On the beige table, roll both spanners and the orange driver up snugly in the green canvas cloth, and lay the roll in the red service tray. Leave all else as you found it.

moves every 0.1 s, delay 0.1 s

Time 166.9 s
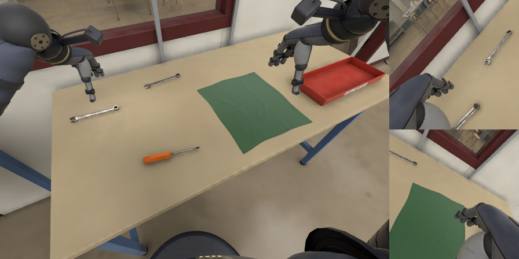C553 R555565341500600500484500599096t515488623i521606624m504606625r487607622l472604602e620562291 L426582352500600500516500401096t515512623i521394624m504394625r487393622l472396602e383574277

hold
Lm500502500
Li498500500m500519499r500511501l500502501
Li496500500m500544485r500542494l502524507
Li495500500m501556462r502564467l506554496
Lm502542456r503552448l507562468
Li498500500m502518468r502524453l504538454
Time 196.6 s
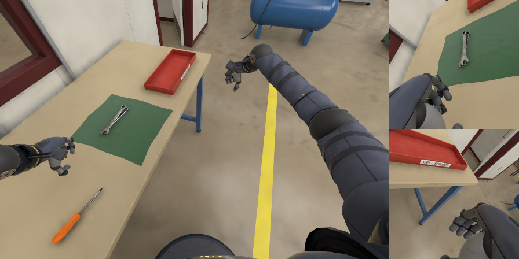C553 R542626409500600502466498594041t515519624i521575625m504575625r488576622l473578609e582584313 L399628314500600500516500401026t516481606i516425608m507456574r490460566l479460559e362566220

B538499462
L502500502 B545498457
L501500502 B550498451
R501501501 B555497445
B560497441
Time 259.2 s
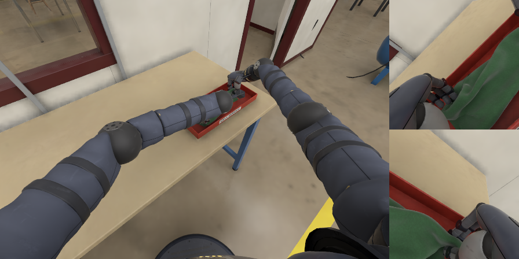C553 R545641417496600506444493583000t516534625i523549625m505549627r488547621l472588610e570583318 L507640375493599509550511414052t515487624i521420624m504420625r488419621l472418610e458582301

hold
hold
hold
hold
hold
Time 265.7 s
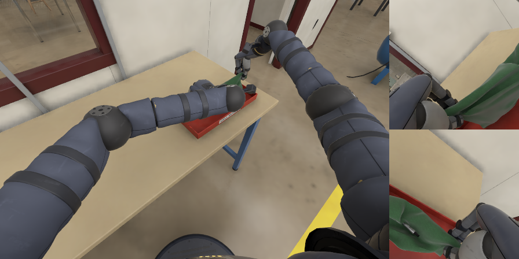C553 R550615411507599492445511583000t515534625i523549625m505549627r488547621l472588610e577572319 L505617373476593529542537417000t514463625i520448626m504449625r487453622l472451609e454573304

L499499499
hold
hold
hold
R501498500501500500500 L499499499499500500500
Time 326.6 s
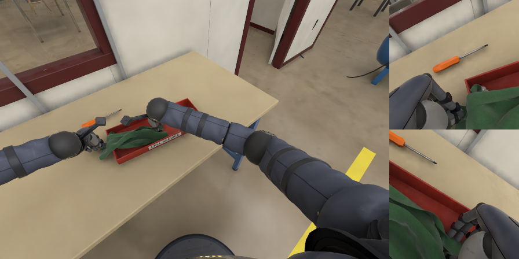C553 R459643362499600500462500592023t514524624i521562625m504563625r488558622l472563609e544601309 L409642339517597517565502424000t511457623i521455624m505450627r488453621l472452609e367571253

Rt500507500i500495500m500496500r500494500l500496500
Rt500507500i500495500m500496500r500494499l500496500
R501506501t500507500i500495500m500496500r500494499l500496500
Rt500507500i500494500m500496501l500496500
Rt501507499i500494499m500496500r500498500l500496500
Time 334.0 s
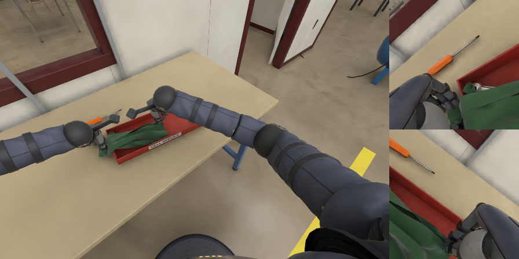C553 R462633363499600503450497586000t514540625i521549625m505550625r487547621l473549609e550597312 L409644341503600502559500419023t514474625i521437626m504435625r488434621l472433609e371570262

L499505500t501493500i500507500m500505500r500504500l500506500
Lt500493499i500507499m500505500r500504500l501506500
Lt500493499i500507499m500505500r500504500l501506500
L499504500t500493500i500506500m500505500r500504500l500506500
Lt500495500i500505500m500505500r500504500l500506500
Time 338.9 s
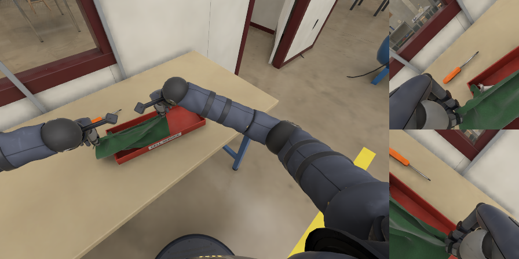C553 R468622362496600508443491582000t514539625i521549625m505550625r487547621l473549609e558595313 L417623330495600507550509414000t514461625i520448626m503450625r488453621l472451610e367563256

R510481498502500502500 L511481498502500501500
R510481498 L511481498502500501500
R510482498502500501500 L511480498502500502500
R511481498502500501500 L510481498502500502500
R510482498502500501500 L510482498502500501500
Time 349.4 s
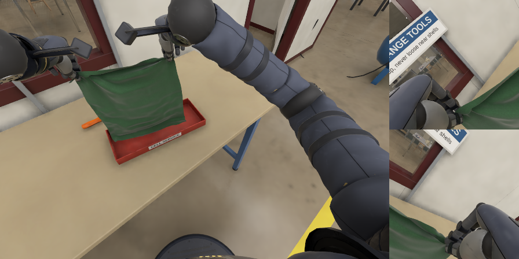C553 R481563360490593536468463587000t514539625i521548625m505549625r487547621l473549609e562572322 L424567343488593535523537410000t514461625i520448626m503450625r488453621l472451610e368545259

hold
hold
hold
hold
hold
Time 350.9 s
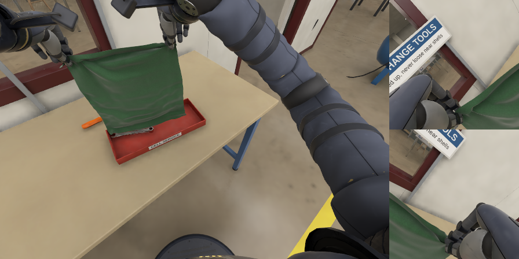C553 R485553357491594533464466587000t514539625i521548625m505549625r487547621l473549609e561566323 L425555342489593534521536409000t514461625i520448626m503450625r488453621l472451610e370541260

R527502479492493496500e530489497 L524497486492513500500
R527502479493493496500e536482495 L527502484490516500500
R526502479492493496500e539480493 L527503483490516500500
R526503479492493496500e536481491 L527503483490515500500
R526503479492494496500e535483489 L527504483490515500500
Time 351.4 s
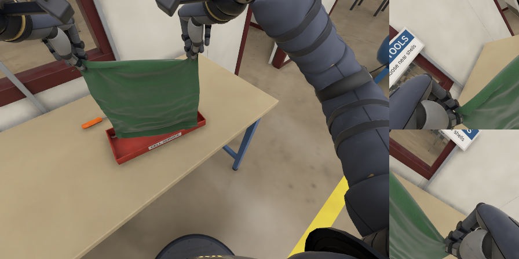C553 R499554346494598518451481585000t514539625i521549625m505550625r487547621l473549609e577560321 L438554334496598521497521402000t514461625i520448626m503450625r488453621l472451610e371537262

R526503479492494496500e529488489 L528503484490516500500
R525502479492493496500e528490488 L527503484491516500500
R522503482493494497500e525491488 L524504486491513500500
R518501486495495498500e519492490 L519502489493510499500
R510502491496497498500e510499495 L511502493496506499500
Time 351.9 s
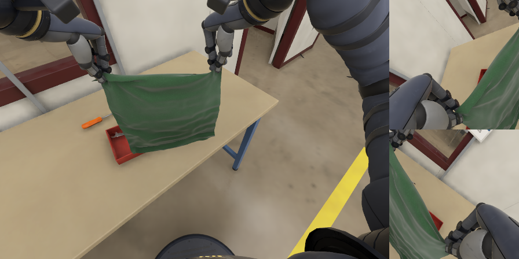C553 R512556335499600505441495581000t514540625i521549625m505550625r487547621l473549609e593553315 L452556325499600505471504404000t514461625i520448626m503450626r488453621l472451610e375535268

R503500497e502500500
Re500499500
hold
hold
hold
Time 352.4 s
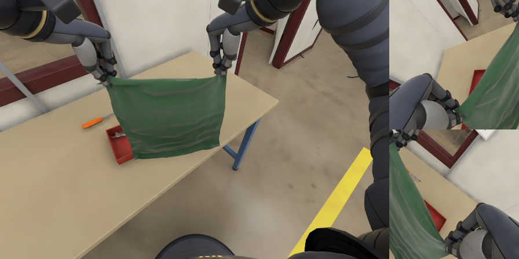C553 R513557333500600503440498580000t514540625i521549625m505550625r487547621l473549609e596553314 L454557324500600503468503405000t514460625i520448626m503450626r488453621l472451610e376535269

R501500500
hold
hold
hold
R501499500 L500500500
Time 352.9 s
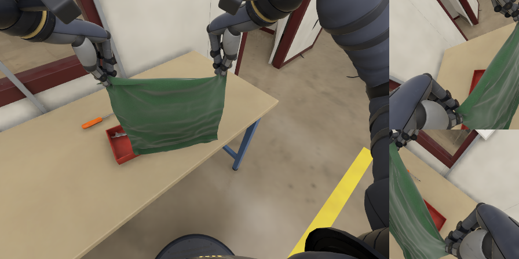C553 R513557333500600503440498580000t514540625i521549625m505550625r487547621l473549609e596553314 L454557324500600503468503405000t514460625i520448626m503450626r488453621l472451610e376535269

B500500502
B500500508
B500500518
R499500500 B500500530
R498500500 L498500499 B500500541
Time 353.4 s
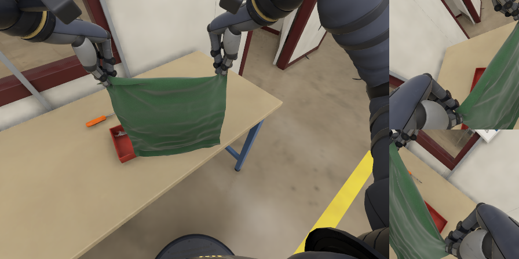C553 R514556333500600503440498580000t514540625i521549625m505550625r487547621l473549609e596553312 L454557324500600503468503405000t514460625i520448626m503450626r488453621l472451610e376535270

B500500551
R498500499 B500500559
B500500566
L499500499 B500500571
B500500576
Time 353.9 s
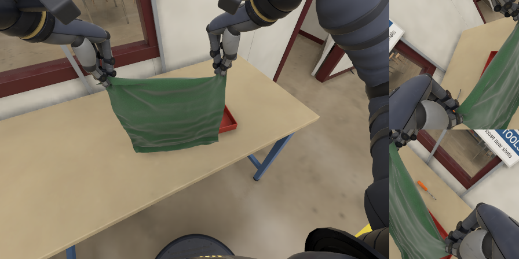C553 R513557333500600503440498580000t514540625i521549625m505550625r487547621l473549609e598553311 L454557324500600503468503405000t514460625i520448626m503450626r488453621l472451610e377536272

R499499500 B500500579
B500500581
B500500581
B500500580
B500500576
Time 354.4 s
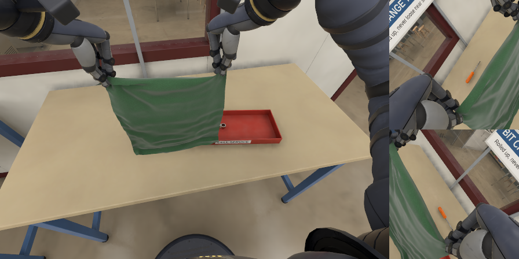C553 R513556333500600503440498580000t514540625i521548625m505550625r487547621l473549609e598553311 L453557324500600503468503405000t514460625i520448626m503450626r488453621l472451610e377536272

B500500572
B499500565
B499500558
R501500499 B500500549
L501499500 B500500540
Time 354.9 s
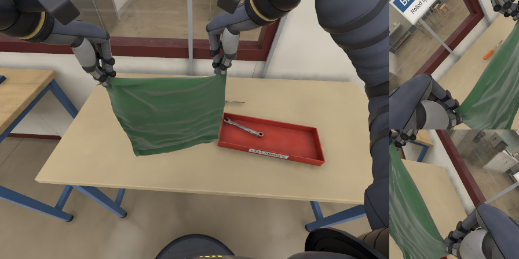C553 R513556333500600503440498580000t513540625i521548625m505550625r487547621l473549609e597553312 L453557324500600503468503405000t514460625i520448626m503450626r488453621l472451610e377536271

B500500529
R502500500 L502500501 B500500518
B500500508
R502500500 L502500500
hold
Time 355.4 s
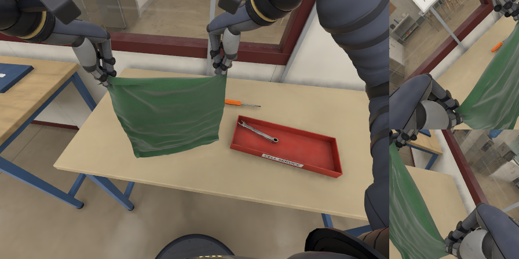C553 R513556333500600503440498580000t513540625i521548625m505550625r487547621l473549609e596553314 L454557324500600503468503405000t514460625i520448626m503450626r488453621l472451610e376536269

hold
R500500500
hold
hold
hold
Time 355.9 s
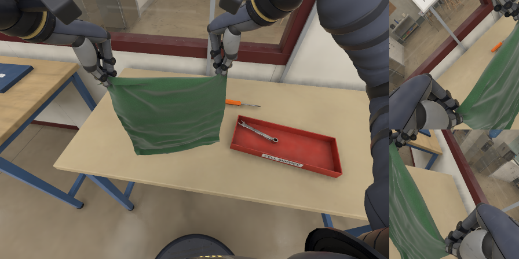C553 R514557333500600503440498580000t513540625i521548625m505550625r487547621l473549609e596553313 L454557324500600503468503405000t514460625i520448626m503450626r488453621l472451610e376536269

hold
hold
hold
hold
hold
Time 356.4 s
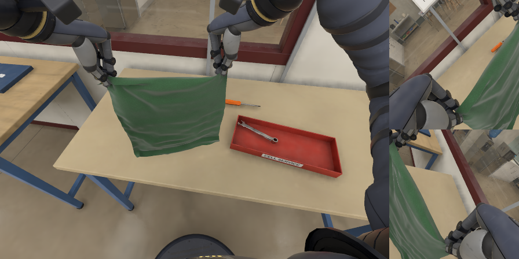C553 R514557333500600503440498580000t513540625i521548625m505550625r487547621l473549609e596553313 L454557324500600503468503405000t514460625i520448626m503450626r488453621l472451610e376536269

hold
hold
hold
hold
R500508496 L500508496
R500517492 L500517491
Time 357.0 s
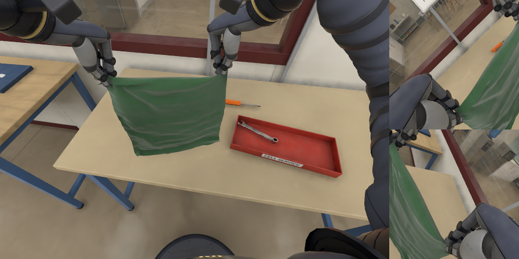C553 R514557333500600503440498580000t513540625i521548625m505550625r487547621l473549609e596553313 L454557324500600503468503405000t514460625i520448626m503450626r488453621l472451610e376536269

R501523490500499501500 L500523489
R500525491 L501524490
R499525500500501500500 L500524498500499500500
R498523510500503500500 L498523509500497500500
R497521517500504500500 L496521517500496500500
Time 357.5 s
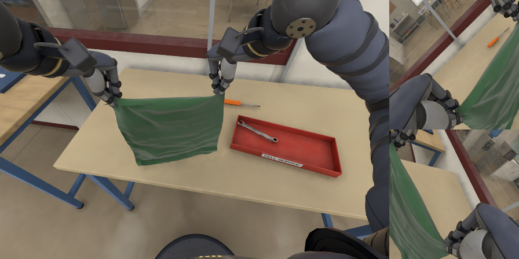C553 R513569331500600503440497580000t513540625i521548625m505550625r487547621l473549609e599559311 L454569321500600503469503405000t514460625i520448626m503450626r488453621l472451610e373541267

R496519520500504500500 L496519520500496500500
R497518521500504500500 L497518521500495500500
R497517521501505501500 L497517521501495500500
R497517521501505501500 L497518521501495500500
R496518521500505500500 L496518521501495500500e505505507
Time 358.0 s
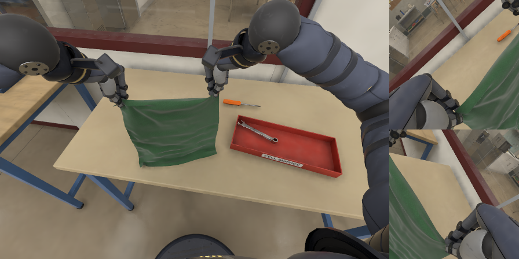C553 R512579341499600503447497585000t513540625i521548625m505550625r487547621l473549609e598565311 L452579332499600503477503403000t514460625i520448626m503450626r488453621l472451610e375546270

R496518522500505500500 L496518522500495500500
R496518521500505500500 L496517522500495500500
R497518521501505500500 L497518521500495500500
R497517521501506500500 L497518520501495500500
R497516520500505501500 L497517519501495500500
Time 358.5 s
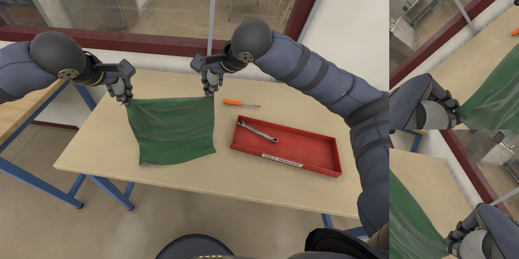C553 R510589353500600503455497589000t514540625i521548625m505550625r487547621l473549609e595570312 L450589343499600503486503401000t514460625i520448626m503450626r488453621l472451610e378550275

R497515517500504501500 L496514517501495499500
R498509510 L498508511
R499503503501501500500 L499503503500499500500
hold
L500499499
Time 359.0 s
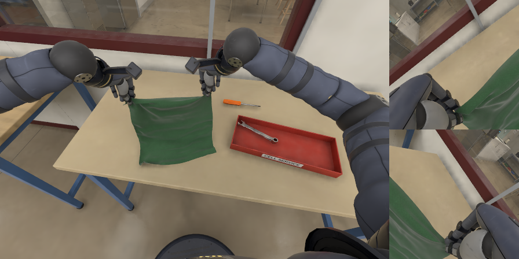C553 R509594359499600503460497592000t514540625i521548625m505550625r487547621l473549609e592573312 L449594349500600503492503400000t514460625i520448626m503450626r488453621l472451610e380553277

hold
hold
hold
R499499500
hold
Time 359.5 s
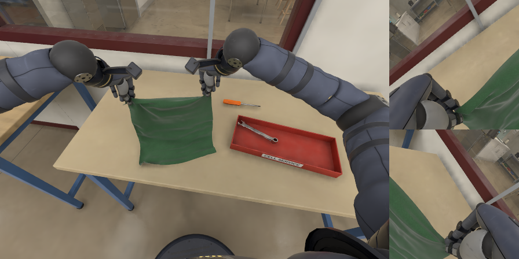C553 R508594359499600503460496592000t514540625i521548625m505550625r487547621l473549609e592573313 L449594349500600503492503400000t514460625i520448626m503450626r488453621l472451610e380553277

hold
hold
hold
hold
hold
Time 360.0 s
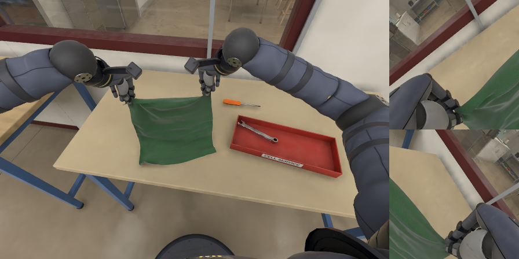C553 R508594359499600504460496592000t514540625i521548625m505550625r487547621l473549609e592573313 L449594349500600503492503400000t514460625i520448626m503450626r488453621l472451610e380553277

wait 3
R499508508500501500500 L499507508500499500500
R498516517500502500500 L498515517500498500500
R496521523500503500500 L496522523500497500500
R496523526500503500500e491505503 L496524525500497500500e509508509
R496524525500503500500 L495523526500497500500e510507510
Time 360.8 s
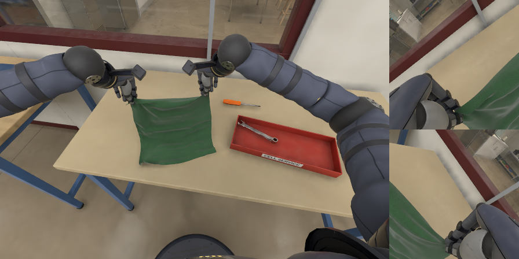C553 R507600366499600503463497593000t514540625i521548625m505550625r487547621l473549609e590575313 L448601356499600503495503400000t514460625i520448626m503450626r488453621l472451610e382556280

R497522525500504500500 L496522525501497500500
R496523525500504500500 L496523525501497500500
R496523525501503500500 L496523525501497500500
R495523525501503500500 L496523525500497500500
R496523525500503501500 L496523525500497500500
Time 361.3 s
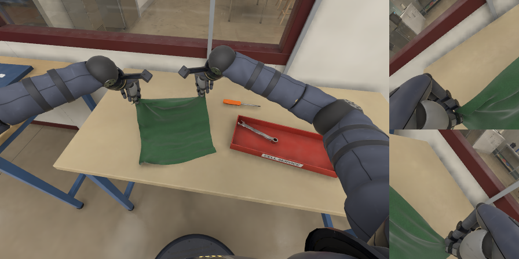C553 R505613380500600503468497595000t514540625i521548625m505550625r487547621l473549609e583579315 L445613370499600503500503400000t514460625i520448626m503450626r488453621l472451610e388561285

R496524524500503501500 L496524524500497500500
R496524524500502500500 L495525524500497500500
R496524524499502499500 L495524524499498500500
R496524525499502500500 L496524524499498499500e520508512
R496524524499502500500 L496524524499498499500
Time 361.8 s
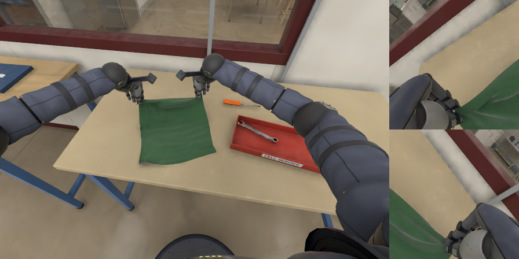C553 R503626393500600501473499596000t514540625i521548625m505550625r487547621l473549609e573582317 L443626383500600501505501400000t514460625i520448626m503450626r488453621l472451610e397567291

R497524524499502500500 L496524524499498500500
R496524524499502500500 L496524523499498500500
R496524523499501500500 L496524522499499500500
R497521519499500500500 L497521520498500500500
R498516515499500500500 L498517515
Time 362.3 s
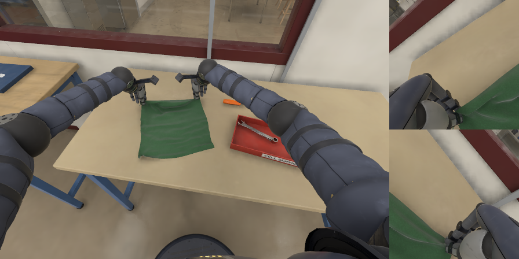C553 R501639405500600497475503597000t514540625i521548625m505550625r487547621l473549609e557583319 L441639395500600498508498400000t514460625i520448626m503450626r488453621l472451610e412573298

R499508508 L499509508
hold
R499499500
hold
R500500500
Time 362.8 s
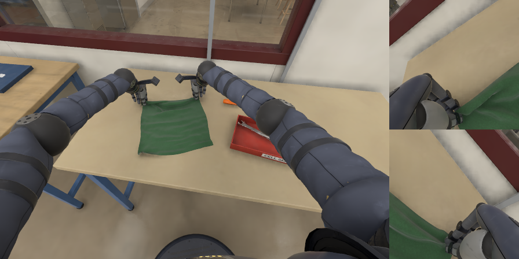C553 R500642408500600497475503597000t514540625i521549625m505550625r487547621l473549609e550582319 L440642398500600497507497400000t514460625i520448626m503450626r488453621l472451610e420575300

hold
hold
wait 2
Rt503519493i499491497m500496498r500501500l499501501 Lt503481493i500512496m501504498r500498500l500499500
Rt502507497i500504501m499505500r499509501l498507501 Lt502493497i501502499m501495500r499491501l500494500
R500499500t501490499i500516502m499512500r499516501l498519501 L500499500t501510499i501487501m501485500r499484501l499480501
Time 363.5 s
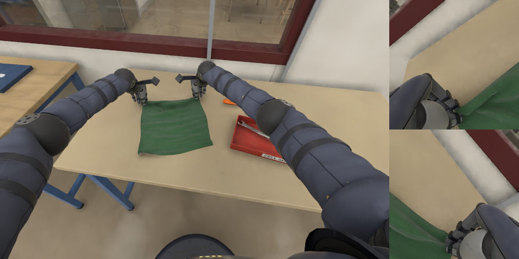C553 R500642408500600497475503597000t514540625i521549625m505550625r487547621l473549609e550582319 L440642398500600497508497400000t514460625i520448626m503450626r488453621l472451610e420575300

Rt501482500i500520501m500516500r500519501l500521500 Lt501518499i500486499m501482500r500481500l500477500
Rt501479500i500519499m500513499r501513500l501515500 Lt500521500i500481499m500486499r500481500l500485500
Rt500488500m500512500r501509499l501508499 Lt500512500i500488499m500490500r501489500l501493499
Ri500504499m500507500r500507499l501505499 Li500494500m500495500l501496499
hold
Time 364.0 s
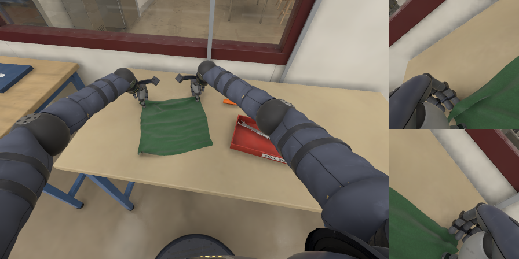C553 R500642408500600497475503597032t515522624i521571626m504568625r488568622l472571610e550582319 L440642398500600497508497400034t515478624i521429625m504431625r487429622l472429610e420575300

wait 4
R500499500 L500499500
hold
hold
R500499500 L500499499
hold
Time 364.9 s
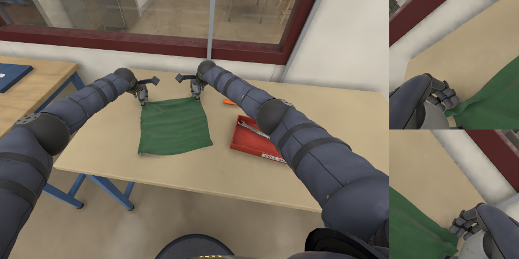C553 R500642408500600497475503597035t515521624i521572625m504572625r487573621l472575609e550582319 L440642398500600497508497400036t515479624i521428626m504428625r488428622l473425609e420575300

R500498499 L500499500
R500494499 L500495500
R501485500 L501487500
R502474499500501500500 L498478500t500501500i500499500m500499500r500498500l500499500
R508467493500504499500e523489504 L492471500502500500500
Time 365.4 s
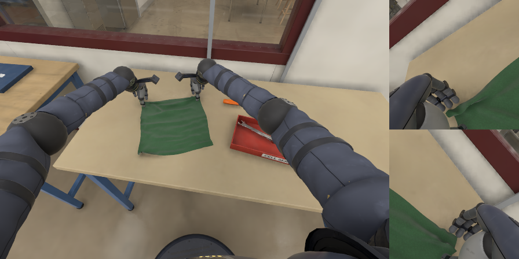C553 R500639408500600497475503597035t515521624i521572625m504572625r487573621l472575609e551581320 L441639398500600497507497400036t515479624i521428626m504428625r488428622l473425609e418574300

R518470485500507499500e536493501 L487471499503500500500t500503500i500497500m500497500r500497500l500497500
R530483474501512500500e549503494 L484479498504500501500
R539496467501517500500 L485487499504500501500
R543501464501519500500
R542501464500519500500 L498499500501500500500
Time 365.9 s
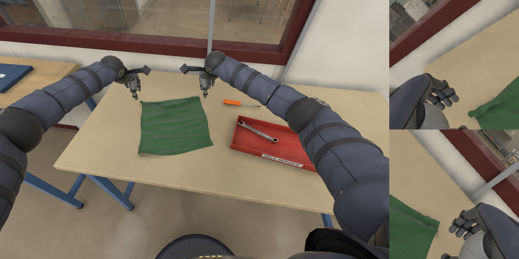C553 R512628399500600499492501600035t515521624i521572625m504572625r487573621l472575609e571581318 L434628398499600503508503400042t515482624i521425626m504425625r488425622l472423609e409569298

R542501463500519500500
R542501463500518499500
R542500464501518499500e536501481
R542500464501519499500e534499480
R542501464500519499500e532499478
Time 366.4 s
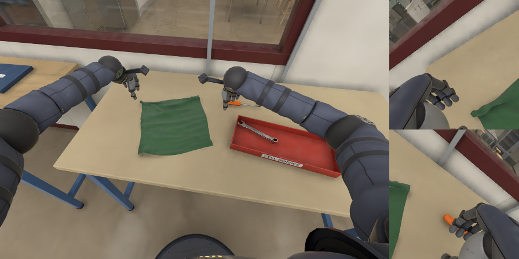C553 R534628380501600501526498597035t515521624i521572625m504572625r487573621l472575609e593585308 L433628398499600503508503400042t515482624i521425626m504425625r488425622l472423609e408569297

R542501464500519500500e530499477
R542501464500519499500e529497477
R539500466500517499500
R533500472500514499500
R524501480500511500500
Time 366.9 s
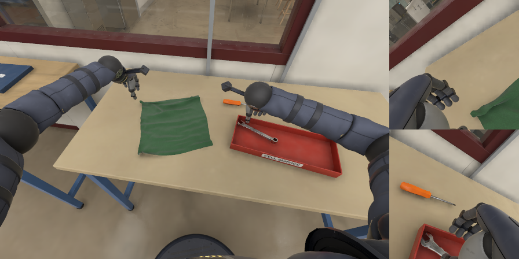C553 R556627361502600503556496583035t515521624i521572625m504572625r487573621l472575609e609583296 L433628398499600503508503400042t515482624i521425626m504425625r488425622l472423609e408569297

R512501490500506500500
hold
hold
hold
hold
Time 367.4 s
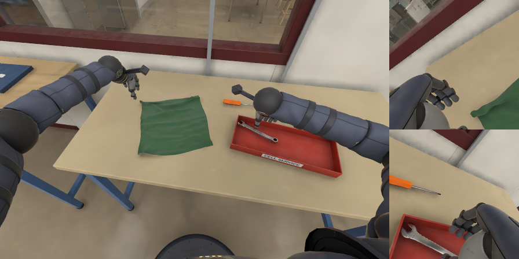C553 R562628356502600503564496577035t515521624i521572625m504572625r487573621l472575609e613582291 L433628398499600503508503400042t515482624i521425626m504425625r488425622l472423609e408569297

Ri500501500
Rt500494501i499508501m500493497r500496499l500499500
Rt500483502i497520502m501479482r501481489l502489498
Rt500473500i495525500m501474465r502468468l505472486
Rt500473497i495523497m502481458r503472456l507465463
Ri497515497m501492472r502488461l505477455
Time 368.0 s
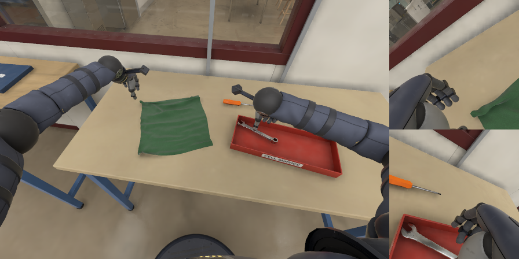C553 R562628356503600503564496577050t515506626i518590627m505552607r488553609l474561606e613583292 L433628398499600503508503400042t515482624i521425626m504425625r488425622l472423609e408569297

Rm501497487r501498476l502492469
Ri500503499m500499494l500501486
Rm500500495r500500495
Rr500500498l500501497
hold
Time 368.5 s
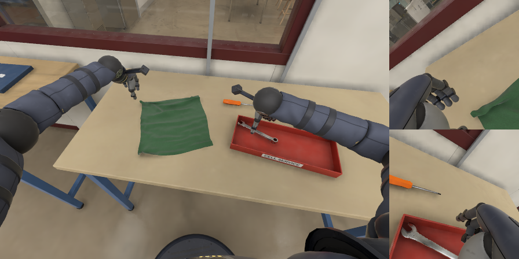C553 R562628356503600503564496577070t515488623i515603625m506543576r490540567l479539561e613583292 L433628398499600503508503400042t515482624i521425626m504425625r488425622l472423609e408569297

hold
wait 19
R500502500t501514502i500492501
R500505501t501517499i500488501
R499507502500499500500t500516496i499489500
R499507502t500512489i500495499
